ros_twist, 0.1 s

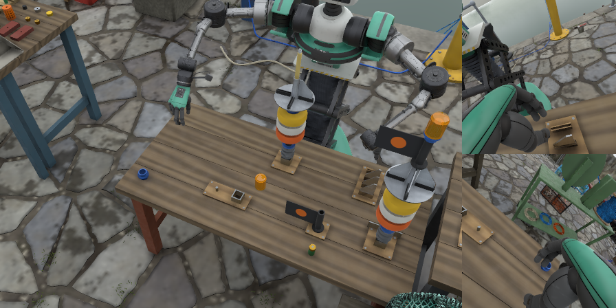R 612 -420 252, 0 0 -100, 100 9 0, 54, tips 15 12 125, 24 81 125, 6 82 126, -10 40 66, -22 39 59. L 398 354 171, -6 23 -97, 98 22 -1, 18, tips 15 -30 125, 24 -63 125, 7 -64 125, -10 -40 66, -21 -39 60. Base. Camera 1692 352 1523, -58 -30 -76, -44 90 -2

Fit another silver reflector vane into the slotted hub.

right_twist: {linear: {x: 0.000, y: 0.000, z: 0.000}, angular: {x: 0.00, y: 0.00, z: 0.00}}
right_gripper: {position: 0.054}
right_thumb: {thumb_x: 0.000, thumb_y: 0.000, thumb_z: 0.000}
right_index: {index_x: 0.000, index_y: 0.000, index_z: 0.000}
right_middle: {middle_x: 0.000, middle_y: 0.000, middle_z: 0.000}
right_ring: {ring_x: 0.000, ring_y: 0.000, ring_z: 0.000}
right_little: {little_x: 0.000, little_y: 0.000, little_z: 0.000}
left_twist: {linear: {x: 0.024, y: 0.046, z: -0.106}, angular: {x: -0.02, y: -0.03, z: -0.57}}
left_gripper: {position: 0.018}
left_thumb: {thumb_x: 0.000, thumb_y: 0.000, thumb_z: 0.000}
left_index: {index_x: 0.000, index_y: 0.000, index_z: 0.000}
left_middle: {middle_x: 0.000, middle_y: 0.000, middle_z: 0.000}
left_ring: {ring_x: 0.000, ring_y: 0.000, ring_z: 0.000}
left_little: {little_x: 0.000, little_y: 0.000, little_z: 0.000}
cmd_vel: {linear: {x: 0.000, y: 0.000}, angular: {z: 0.00}}
